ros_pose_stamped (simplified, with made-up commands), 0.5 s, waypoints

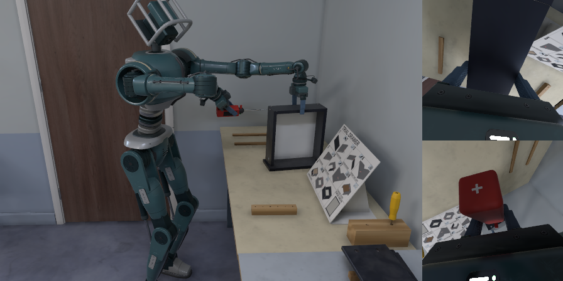R 350 147 303, 48 56 -68, -46 82 35, 42. L 635 297 297, 2 1 -100, 50 -87 0, 95. Base. Camera 876 -1517 829, -34 87 -36, 93 36 -1
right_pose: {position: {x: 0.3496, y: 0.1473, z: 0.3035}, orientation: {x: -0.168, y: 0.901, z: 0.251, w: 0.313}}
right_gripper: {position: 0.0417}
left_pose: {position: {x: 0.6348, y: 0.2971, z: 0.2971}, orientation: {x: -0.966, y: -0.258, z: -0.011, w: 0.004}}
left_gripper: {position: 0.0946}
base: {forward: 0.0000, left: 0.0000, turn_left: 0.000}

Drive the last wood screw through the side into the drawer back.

right_pose: {position: {x: 0.3633, y: 0.1565, z: 0.3055}, orientation: {x: -0.166, y: 0.900, z: 0.252, w: 0.313}}
right_gripper: {position: 0.0320}
left_pose: {position: {x: 0.6338, y: 0.2960, z: 0.2963}, orientation: {x: -0.967, y: -0.257, z: -0.006, w: -0.001}}
left_gripper: {position: 0.0846}
base: {forward: -0.0001, left: 0.0001, turn_left: 0.000}
